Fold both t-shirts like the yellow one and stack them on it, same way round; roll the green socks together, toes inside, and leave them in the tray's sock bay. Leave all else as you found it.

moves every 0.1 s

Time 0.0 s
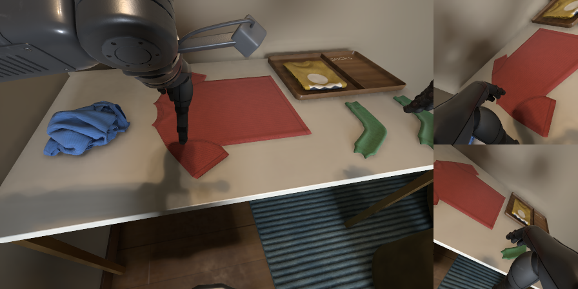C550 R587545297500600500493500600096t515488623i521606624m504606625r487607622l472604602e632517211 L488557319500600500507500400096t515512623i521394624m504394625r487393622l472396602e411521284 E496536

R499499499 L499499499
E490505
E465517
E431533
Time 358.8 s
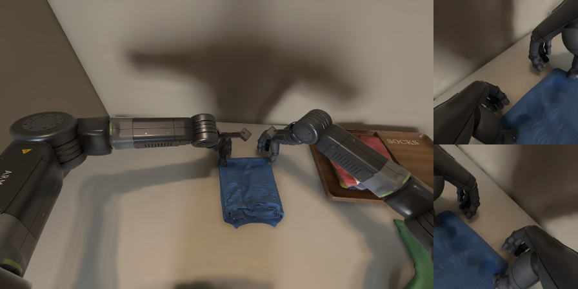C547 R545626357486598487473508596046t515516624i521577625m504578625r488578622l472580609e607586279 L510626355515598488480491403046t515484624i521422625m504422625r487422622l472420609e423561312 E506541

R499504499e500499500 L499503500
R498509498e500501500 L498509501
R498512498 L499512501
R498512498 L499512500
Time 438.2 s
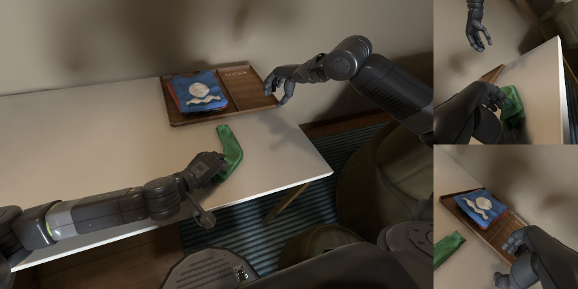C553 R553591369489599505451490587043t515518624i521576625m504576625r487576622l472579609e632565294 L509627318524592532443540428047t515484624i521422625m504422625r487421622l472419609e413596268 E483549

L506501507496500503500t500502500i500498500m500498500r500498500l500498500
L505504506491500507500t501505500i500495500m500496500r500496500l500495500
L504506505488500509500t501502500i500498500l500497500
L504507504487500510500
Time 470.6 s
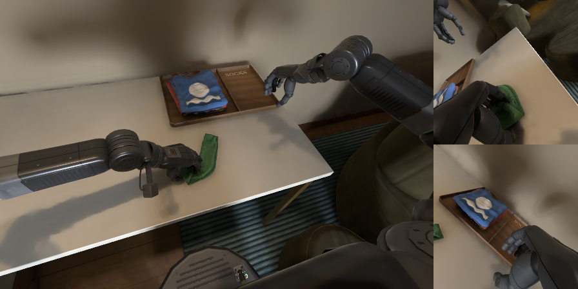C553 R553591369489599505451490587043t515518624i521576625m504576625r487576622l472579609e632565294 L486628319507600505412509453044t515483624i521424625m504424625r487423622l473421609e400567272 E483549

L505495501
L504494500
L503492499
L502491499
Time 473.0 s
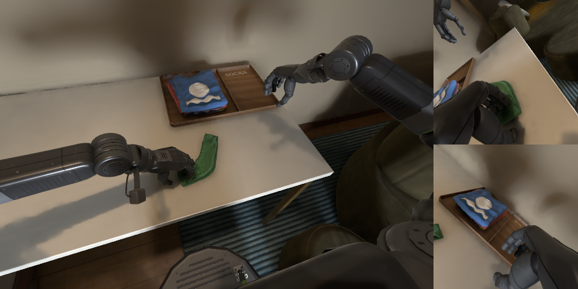C553 R553591369489599505451490587043t515518624i521576625m504576625r487576622l472579609e632565294 L480628315508600504412509453044t515483624i521424625m504424625r487423622l473421609e395566267 E483549

hold
L502501499
L502502499501500498500t500498500i500501500r500505500l500505500
L503503499503500494500t500493500i500504500m500502500r500506500l500506500
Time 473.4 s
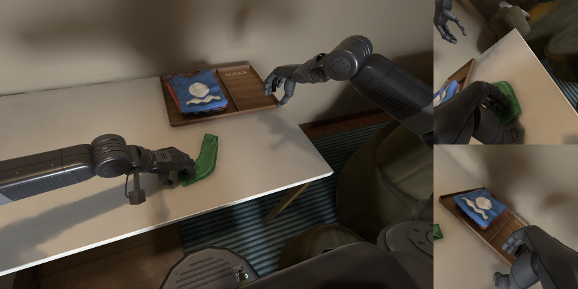C553 R553591369489599505451490587043t515518624i521576625m504576625r487576622l472579609e632565294 L480628315510599505412511453043t515482624i521424625m504424625r487426622l473424609e395567267 E483549

L504504499505501491500t500495500i500505500m500505500r500504500l500503500
L505504500506501490500l500501500
L505504499505501491500t500497500i500505500m500505500r500503500l500503500
L506503499503500492500t499500500i500501500m500499500r500505500l500505500
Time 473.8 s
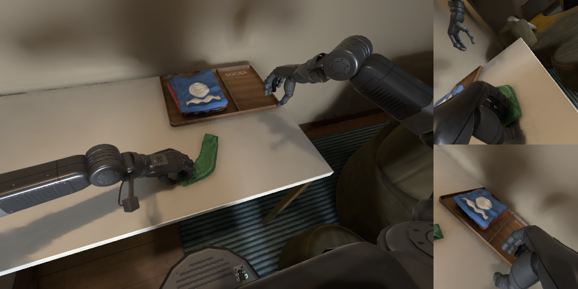C553 R553591369489599505451490587043t515518624i521576625m504576625r487576622l472579609e633565294 L482629316522597512414525455033t515477624i521430625m504429625r487429622l472427609e393571262 E483549

L506502499503500494500t500495499i500503499m500501499l500505500
L507503499503500494500t500497500i500504500m500504500
L507502498503501495500t500497500m500504500r500503500l500503500
L507501498502500496500t500498501i500503501m500504501
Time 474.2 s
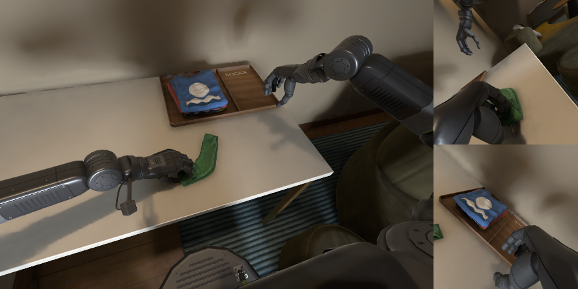C553 R553591369489599505451490587043t515518624i521576625m504576625r487576622l472579609e632565294 L483629317531594517417535457025t515473624i521434625m504433625r487435622l472432609e392573259 E483549

L507501497501500497500t500497500i500504500m500504500r500504500l500504500
L508501497500500497500t500496500m500504500
L508500497499500500500t500496500i500504500m500505500r500503500l500503500
L509499498497500504500t500496500l500502500
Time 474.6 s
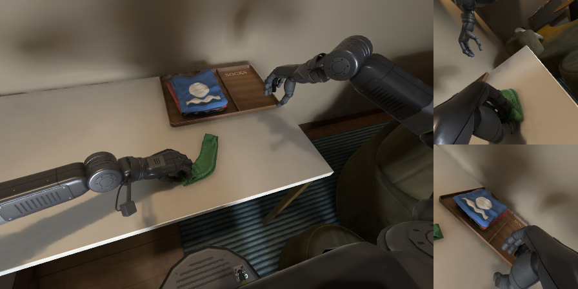C553 R553591369489599505451490587043t515518624i521576625m504576625r487576622l472579609e633565294 L483629317532593517418537457016t515469624i521438626m504438625r487438622l472436609e392574259 E483549

L509498499495500508500t500496500i500503500m500504500r500503500l500503500
L509499499495500510500m500501500r500505500l500505500e494486498
L507499500495500510500t500492497i500506498m500502499r500506500l500506500
L506500500496500509500t501486495i500509497m500504498r500505500l500505500
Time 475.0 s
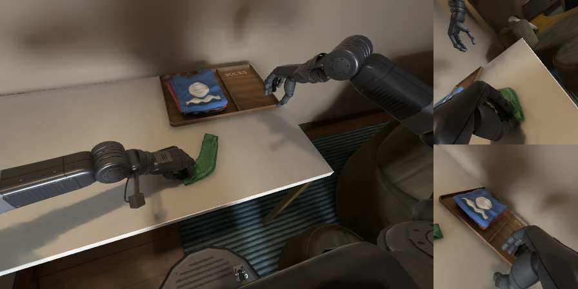C553 R553591369489599505451490587043t515518624i521576625m504576625r487576622l472579609e632565294 L484628317521597511414523454005t515463623i521443624m504441625r487444622l472442609e394570264 E483549

L504500500496500507500t501485495i500509497
L504500500496500507500t501490497m500503499
L503500500497500506500
Lt501491497m500503500r500501500l500501500
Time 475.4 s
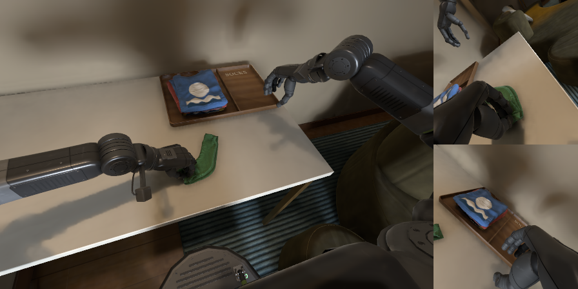C553 R553591369489599505451490587043t515518624i521576625m504576625r487576622l472579609e632565294 L484627318512599507413514453000t516459622i521444624m504443624r487446622l472444609e397568269 E483549

Li499507498
Lt501490496m500503499r500502500l500502500
Li499508497m500503498
Li499509497m500504499
hold
L503501499
L504500499498500503500t502489496r500501500l500501500
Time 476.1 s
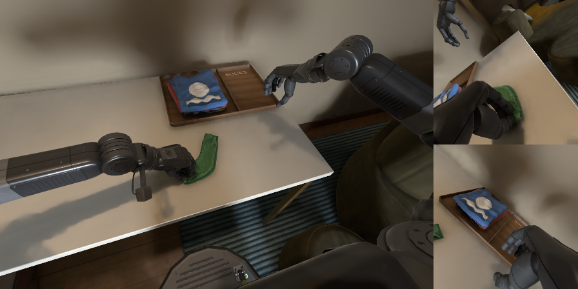C553 R553591369489599505451490587043t515518624i521576625m504576625r487576622l472579609e632565294 L484627318512599507413514453000t515459622i520445625m504444625r487448622l472446609e397567269 E483549

L505498500497499506500
L506497501496498508500i500509497
L506496502495498509500
L506496502494498510500
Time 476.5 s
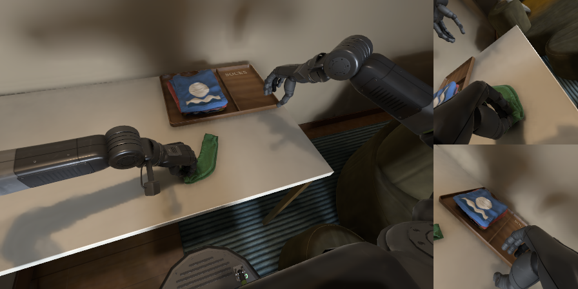C553 R553591369489599505451490587043t515518624i521576625m504576625r487576622l472579609e632565294 L486626318503600502413503451000t515459622i521445625m504444625r487449622l472447609e401564274 E483549

L507496503494497510500t501488496m501504499r500501500l500501500
L508497504494497511500
L508497505494496511500i499509497
L509498505493496511500i499510497m500504498
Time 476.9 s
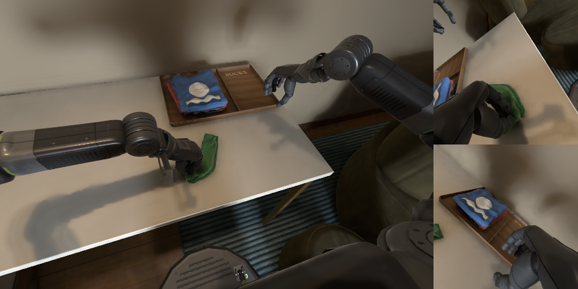C553 R553591369489599505451490587043t515518624i521576625m504576625r487576622l472579609e632565294 L487624319488599493416487448000t515459623i521445625m505445625r487450622l472448609e409560282 E483549

L509498506493495511500t501487495r500501500l500501500e502485503
L509500506493495510500i500510496m500505498
L508501507494495509500i500510496
L508502506494495508500
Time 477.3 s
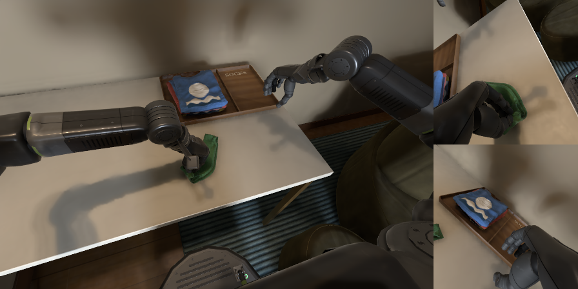C553 R552591369489599505451490587043t515518624i521576625m504576625r487576622l472579609e632565294 L490623321476595483423470444000t516459623i521445626m504445625r487450622l472449609e419555289 E483549

L507501506495495508500
L507502506495495507500
L506503505496496506500
hold
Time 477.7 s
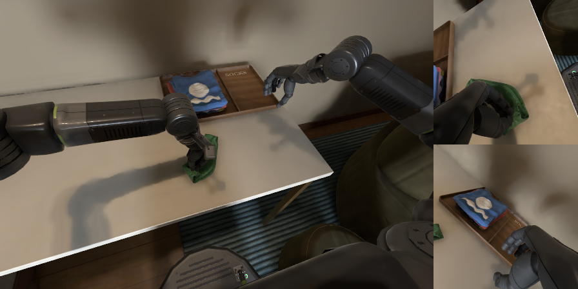C553 R552591369489599505451490587043t515518624i521576625m504576625r487576622l472579609e632565294 L492624322468591474430459442000t516459623i521446626m504445625r487450622l472449609e426554293 E483549

L502501502499499501500
hold
hold
hold
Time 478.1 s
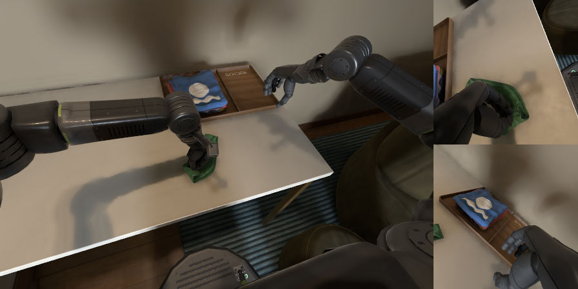C553 R552591369489599505451490587043t515518624i521576625m504576625r487576622l472579609e632565294 L492623323468591473431458441000t516459623i521446626m504445625r487450622l472449609e427554293 E483549

hold
hold
L501502502
hold
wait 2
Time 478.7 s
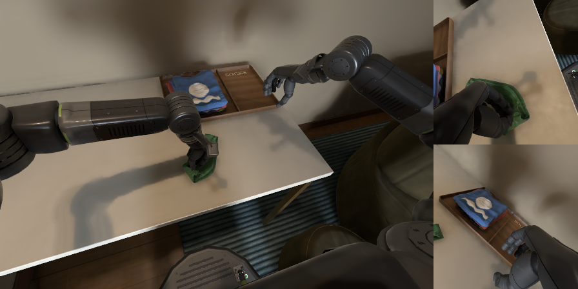C553 R552591369489599505451490587043t515518624i521576625m504576625r487576622l472579609e632565294 L492624323468591473431458441000t516459623i521446626m504445625r487450622l472449609e427554293 E483549

L503501502499499501500
L504502503498498503500
L505502504497497504500
L505503505497497504500
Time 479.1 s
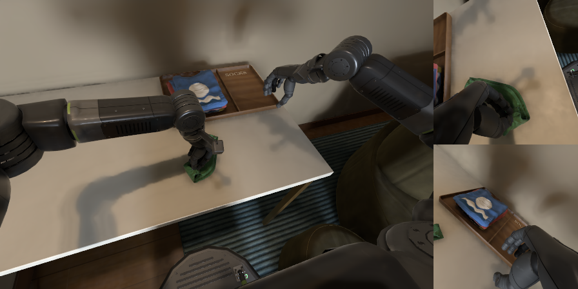C553 R552591369489599505451490587043t515518624i521576625m504576625r487576622l472579609e632565294 L493624324465589469434454441000t516459623i521446626m504445625r487450622l472449609e430554294 E483549

L505503506497497503500
L505504506497496504500
L505505506496496504500
L506505506496496504500
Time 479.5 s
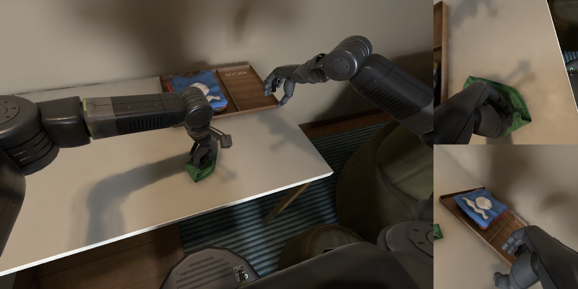C553 R552591369489599505451490587043t515518624i521576625m504576625r487576622l472579609e632565294 L494625325463585463440448440000t516458623i521446626m504445625r487450622l472449609e436555296 E483549

L506506507496496504500
L505507506497496504500
L504508506497497503500
L503507506498498502500
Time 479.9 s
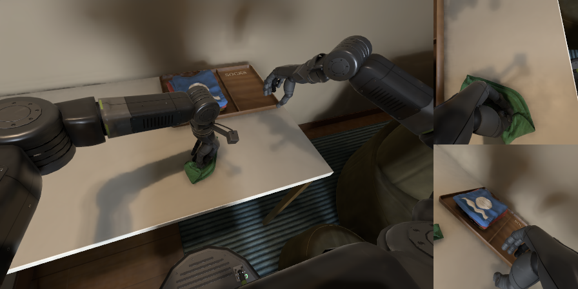C553 R552591369489599505451490587043t515518624i521576625m504576625r487576622l472579609e632565294 L496627327461582457445442440000t515456622i521448625m504446625r487450622l472449609e441556297 E483549

L503505504499499502500
hold
hold
L501501502500500500500
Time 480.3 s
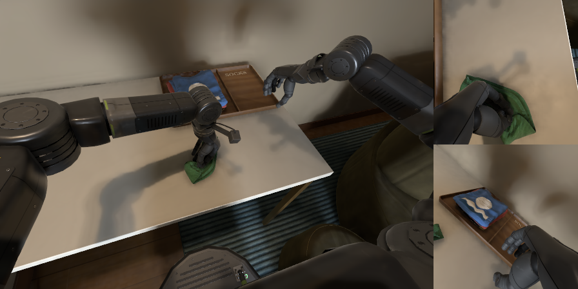C553 R552591369489599505451490587043t515518624i521576625m504576625r487576622l472579609e632565294 L496627327460581457446441439000t515456622i521448625m504446625r487450622l472449609e443557297 E483549

hold
hold
hold
L502500501
L502498501t501494498i499505498m500502499r500498500l500498500
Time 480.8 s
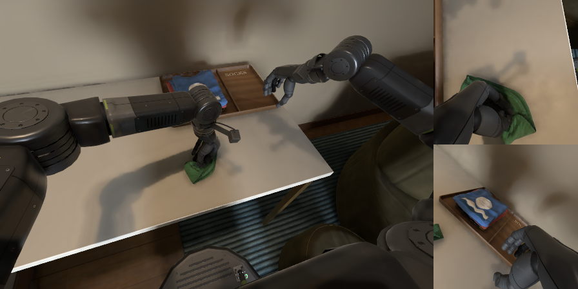C553 R552591369489599505451490587043t515518624i521576625m504576625r487576622l472579609e632565294 L496627328460581457446441439000t515456622i521448625m504446625r487450622l472449609e443557297 E483549

L503496501500501500500t500503501i500498500m500497500r500493500l500495500
L503495501t500508502i500495500m500496500r500492500l500493500
L503495501500502500500t500513502i500492500m500492500r501492500l500492500
L502496501t500507502i500496501m500497501
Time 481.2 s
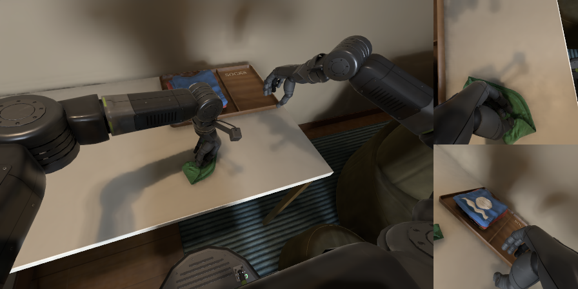C553 R552591369489599505451490587043t515518624i521576625m504576625r487576622l472579609e632565294 L497625327460581458445442440010t515466624i521441625m504440625r488442622l472440609e443556297 E483549

L501497500500502500500t500507501i500494501m500494501r500493500l500493500
L500497499501502499500t500502500i500497500m500498500r500496500
L499496498501503499500t500504500i500495500m500495500r500495500l500494500e467491493
L499496497502503498500t500501500i500499500m500499500r500499500l500499500
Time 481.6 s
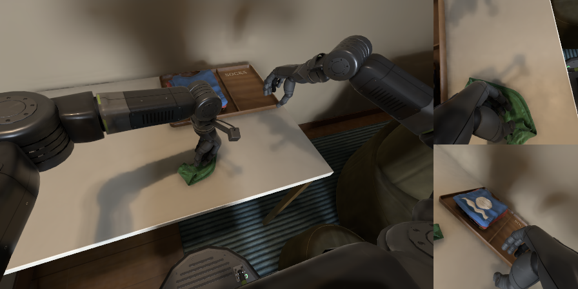C553 R552591369489599505451490587043t515518624i521576625m504576625r487576622l472579609e632565294 L496622326460582460442443442018t515470625i521436626m504436625r488436622l472434609e442554297 E483549

L498498497503503497500t500505500i500495500m500495500r500495500l500495500
L497499496505502495500t500502500i500498500m500499500r500499500l500499500
L496500496506502494500t500506500i500494500m500495500r500495500l500494500
L496500495506502493500t500502500i500499500m500499500r500499500l500499500
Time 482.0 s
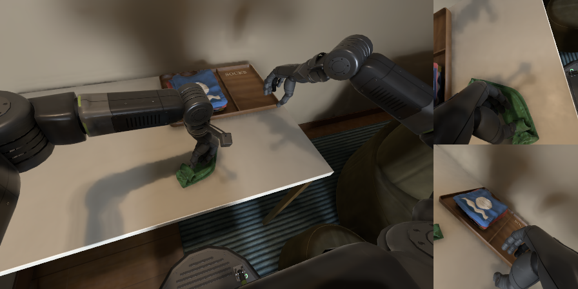C553 R552591369489599505451490587043t515518624i521576625m504576625r487576622l472579609e632565294 L495622325465588467436452440027t515474625i521432626m504432625r488432622l472430609e435553295 E483549

L496500495506502493500t500505500i500495500m500495500r500494500l500495500
L496501496507502493500t500501500i500499500m500499500r500499500l500499500
L496502496507502493500t500505500i500495500m500495500r500495500l500495500
L497502496506502493500t500501500i500499500m500499500r500499500l500499500
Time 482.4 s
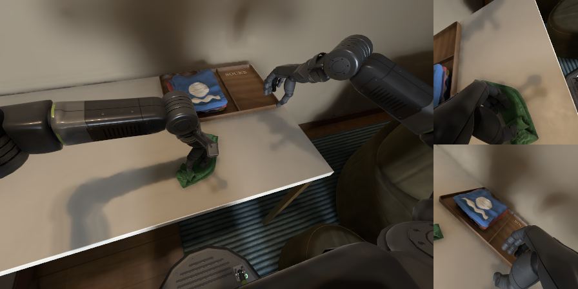C553 R552591369489599505451490587043t515518624i521576625m504576625r487576622l472579609e632565294 L493622323473593477430464438034t515478625i521428626m504428625r488428622l472426610e426553292 E483549

L497503496506502493500t500505500i500495500m500495500r500495500l500495500
L497503497506501493500t500501500i500499500m500499500r500499500l500499500
L498504497505501494500t500505500i500496500m500496500r500496500l500496500
L499503498504501494500t500502500i500499500m500499500r500499500l500499500
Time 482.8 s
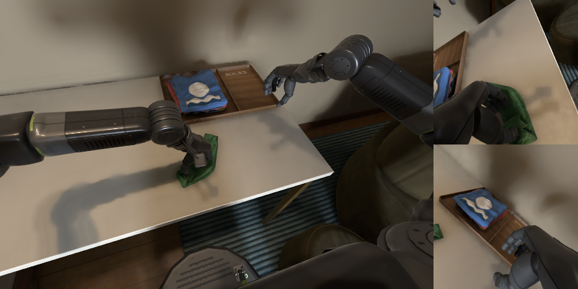C553 R553591369489599505451490587043t515518624i521576625m504576625r487576622l472579609e632565294 L492623322481597485426476437041t515481625i521425626m504425626r488424622l472423610e418556288 E483549

L499504498504501495500t500504500i500497500m500497500r500497500l500497500e465502477
L499503498504500496500
L500503498502500498500
hold
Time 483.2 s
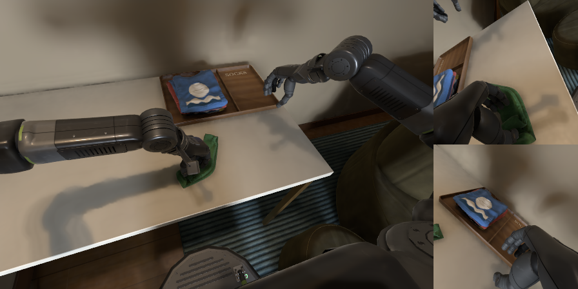C553 R553591369489599505451490587043t515518624i521576625m504576625r487576622l472579609e632565294 L492624321486598489425483436046t514484625i521423626m504423626r488422622l472421610e414557286 E483549

L501502501
L501501501500500500500
hold
L500500501500501500500t501500500
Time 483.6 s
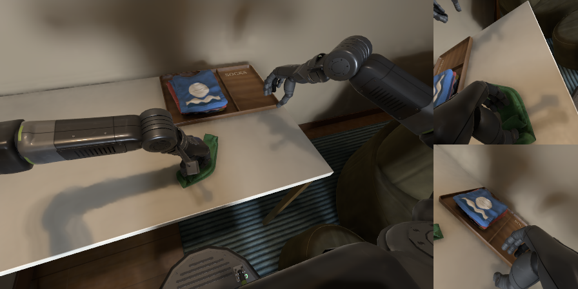C553 R553591369489599505451490587043t515518624i521576625m504576625r487576622l472579609e632565294 L491623321487599489425483436046t515484625i521423626m504423626r488422622l472421610e414557286 E483549

L499499504501502499500
L498498505501503498500t500499500
L498497505501504498500
L497497503502505498500i500501500r500501500
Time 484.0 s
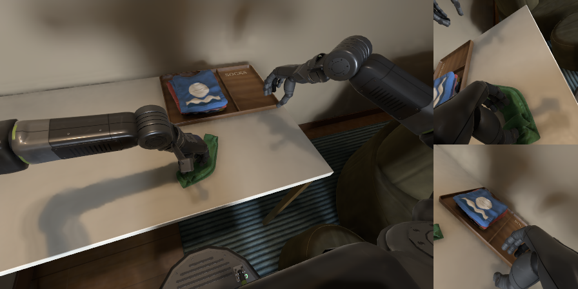C553 R553591369489599505451490587043t515518624i521576625m504576625r487576622l472579609e632565294 L490622323488599491422485440045t515483625i521423626m504423626r488422622l472421610e413557285 E483549

L497496502502505498500
L496497500502505497500
L495497500502505497500
L494499498503505496500
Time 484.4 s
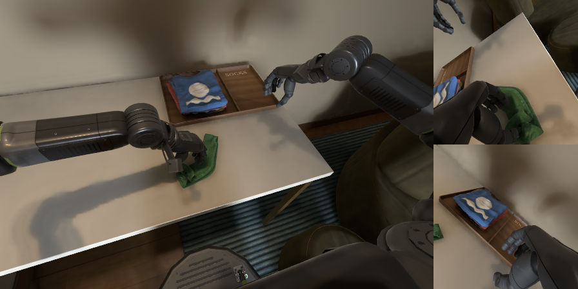C553 R553591369489599505451490587043t515518624i521576625m504576625r487576622l472579609e632565294 L488620323492600495417491445045t515483625i521424626m504423626r488423622l472421610e409557283 E483549

L494499497503505496500
L494500493503505496500
L493500490502505495500
L493501487502505495500
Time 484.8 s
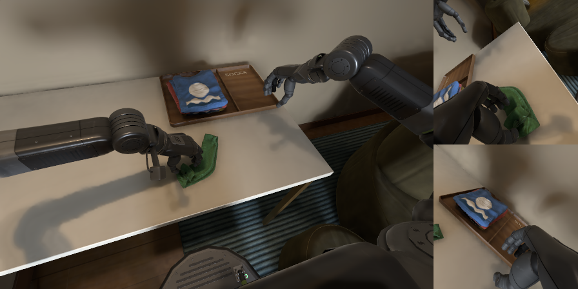C553 R553591369489599505451490587043t515518624i521576625m504576625r487576622l472579609e632565294 L485620320498600500413499451045t515483625i521424626m504423626r488423622l472421610e404558278 E483549

L491502486503503495500
L491502488503502495500
L490503491502501496500
L491504493501501496500
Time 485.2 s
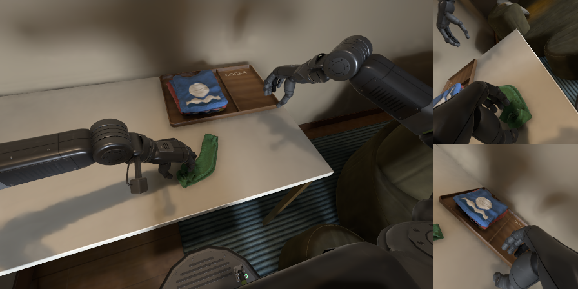C553 R553591369489599505451490587043t515518624i521576625m504576625r487576622l472579609e633565294 L481620316505600504412506453045t515483625i521424626m504423626r488423622l472421610e397561271 E483549

L492505493501500497500
L494507495501500497500
L498511496501500497500
L501515498501500498500
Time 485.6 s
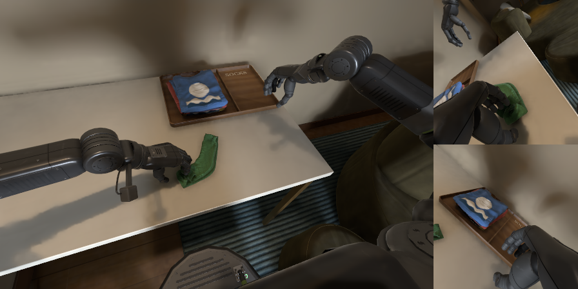C553 R553591369489599505451490587043t515518624i521576625m504576625r487576622l472579609e632565294 L479623315510599506412511453045t515483625i521424626m504423626r488423622l472421610e393563265 E483549

L504516500501500498500
L506515502
L508514502500501499500
L507510501
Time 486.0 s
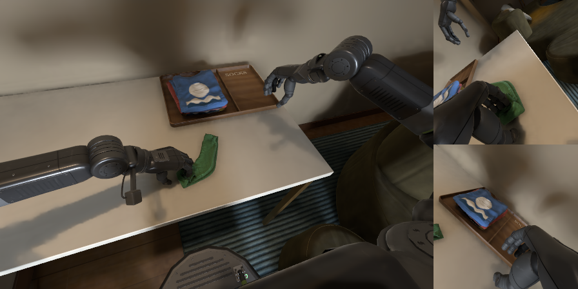C553 R553591369489599505451490587043t515518624i521576625m504576625r487576622l472579609e632565294 L480628316512599506412513453045t515483625i521424626m504423626r488423622l472421610e394567265 E483549

L506506500
hold
L503502499500500500500
hold
L502501498500500499500t500497500i500502500m500503500r500502500l500501500
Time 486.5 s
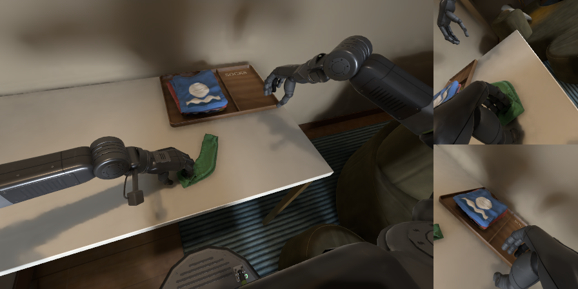C553 R553591369489599505451490587043t515518624i521576625m504576625r487576622l472579609e632565294 L480629316512599507413514453044t515483625i521424626m504423625r488423622l472421610e395568266 E483549

L504502498501500497500t500494499i500503499m500502499r500506500l500507500
L505503499503501495500t500498500i500503500m500502500r500502500l500501500
L505503499503501494500t500498500i500502500r500505500l501504500
L504503499503500494500t501494499i500504500m500502500r500504500l501504500
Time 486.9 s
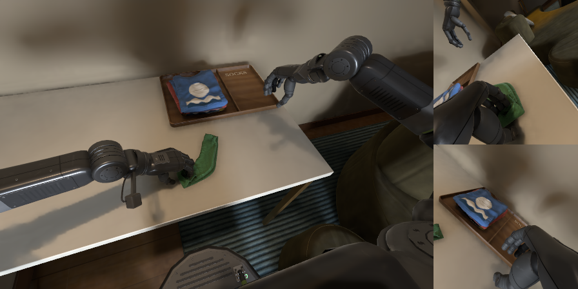C553 R553591369489599505451490587043t515518624i521576625m504576625r487576622l472579609e632565294 L481629316518598510413521455038t515480624i521427625m504426625r488427622l472424610e393570263 E483549

L505503498503500495500t500497500i500503500m500504500r500502500l500503500
L505502498502500496500t500496500m500502500r500503500l500504500
L506502498501501497500t500492499i500505499m500503500r500503500l500504500
L506502498501501497500t501490498i500506499m500503499r500504500l500505500
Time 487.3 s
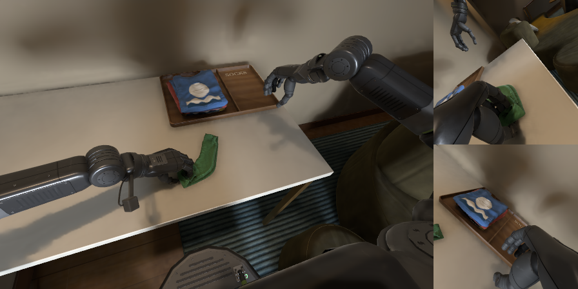C553 R553591369489599505451490587043t515518624i521576625m504576625r487576622l472579609e633565294 L482629317524596513415528455028t515474624i521431625m504429625r488432622l473430610e393572261 E483549

L506502498502500497500t501487496i500508498m500505499r500504500l500504500
L506502498502500497500t501488497i499507499m500505499l500503500
L507501497502500496500i499506499r500503500l500503499
L507501497502501495500t500495499i500504499m500503500r500503500
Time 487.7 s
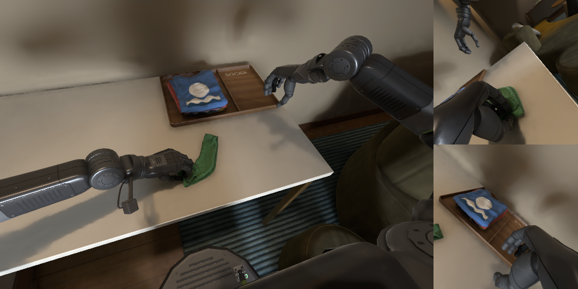C553 R553591369489599505451490587043t515518624i521576625m504576625r487576622l472579609e632565294 L483629317529594516417533456007t516459621i520440624m504435624r488436622l473434609e392573260 E483549

L508501497502500494500t500496499i500504499m500503500r500503500l500503500
L508500498501500494500t500496499m500503500r500503500l500503500
L508500498501499494500i500504500m500503500
L508499498501499494500t500496499m500503500r500502500l500502500
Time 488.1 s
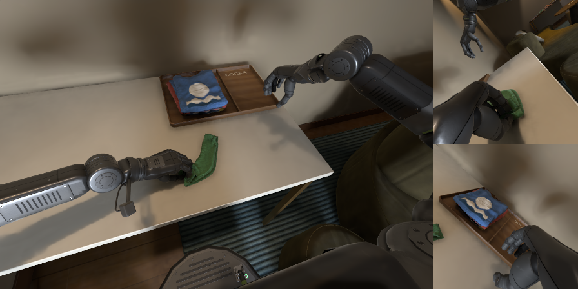C553 R553591369489599505451490587043t515518624i521576625m504576625r487576622l472579609e632565294 L483629317537591519419541458003t516458621i521441624m504438624r488440622l473438609e392575258 E483549

L508500497501499495500t500495499i500505499r500502500l500502500
L508499498501499496500i500505498m500503499r500503500l500503500
L507499498501499497500t500494498i500506498
Lm500503499r500502500l500502500
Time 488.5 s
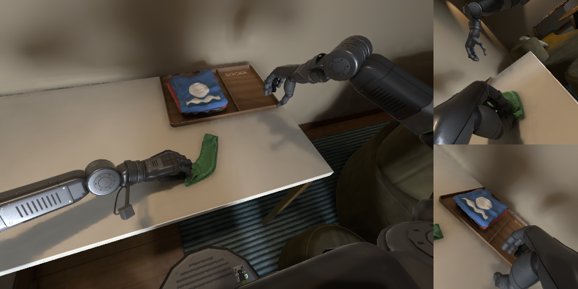C553 R553591369489599505451490587043t515518624i521576625m504576625r487576622l472579609e633565294 L484630318542588522422547460001t516457621i521442624m504440624r488443622l472441609e391578255 E483549

Lt500495499m500502500
Lt500496499i499505499r500501500
Lt500497499l500501500
Lt500498500i500504500r500502500
Lt500501500i500502499m500501500l500502500
L508499496t500502501i500501500
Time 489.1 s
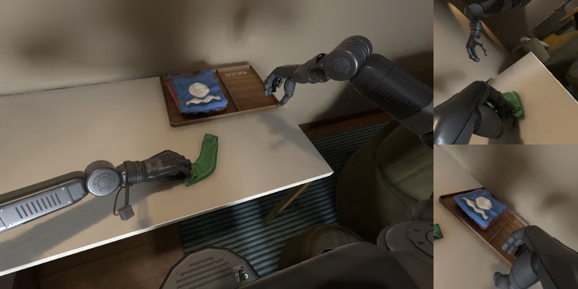C553 R553591369489599505451490587043t515518624i521576625m504576625r487576622l472579609e632565294 L484629318542588522422548460002t516459622i521443625m504441624r488445622l472443609e391578255 E483549

Lr500501500
Lt500502501
Lt500502501
Lt500502501m500500501r500501500l500501500
hold
Lt500501500i500499500
Rt504502501i500504500m500501500 Lr500501500l500501500
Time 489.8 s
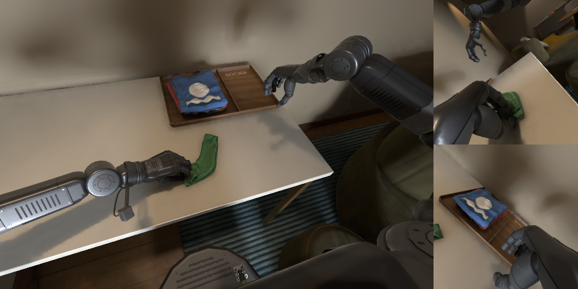C553 R553591369489599505451490587043t515518624i521576625m504576625r487576622l472579609e633565294 L484629317542588522422548460005t515463624i521443625m504441625r488447622l472445609e391578255 E483549

Rt529516498i501520499m500513503r500505501l500501500
Rt549538486i503540492m500539500r499516501l497509499
Rt547557468i505557476m500558489r497549491l492525492 Li500501500
Rt519565456i504545474m500558476r496553483l490535483
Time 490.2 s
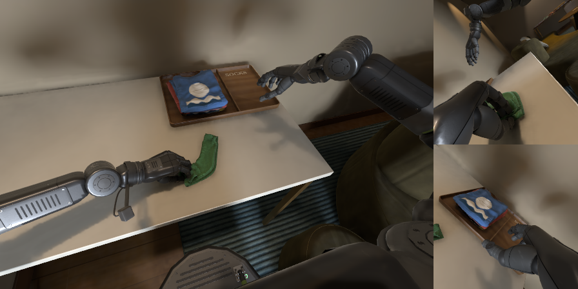C553 R553591369489599505451490587049t564552612i524617617m504615626r486598623l469590607e632565294 L484630317542588522422548460006t515463624i521443625m504441625r488447622l472446609e391578255 E483549

Rt491552462m500537478r497541481l492529482
Rt486528479i501509491m500517486r499517488l496518485
Rt492508495i499500501m500504497
Rt499493506i493478519m500478515r500493505l499501498
